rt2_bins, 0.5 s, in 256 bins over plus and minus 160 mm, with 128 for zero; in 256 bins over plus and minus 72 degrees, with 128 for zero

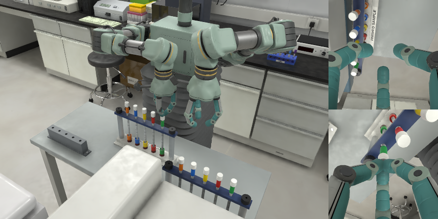R 424 131 243, 1 0 -100, -99 -17 -1, 0, tips 0 -7 146, 5 3 146, -6 3 146. L 517 317 341, 0 0 -100, -78 -62 0, 32, tips 0 24 147, 21 -12 147, -21 -12 147. Base. Camera 1139 555 831, -71 -42 -57, -51 86 1

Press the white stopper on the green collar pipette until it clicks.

0 129 129 139 128 128 128 242 128 128 128 128 128 128 128 128 128 128 128 128 128 128 128 199 128 128 128 128 128 128 128 128 128 128 128 128
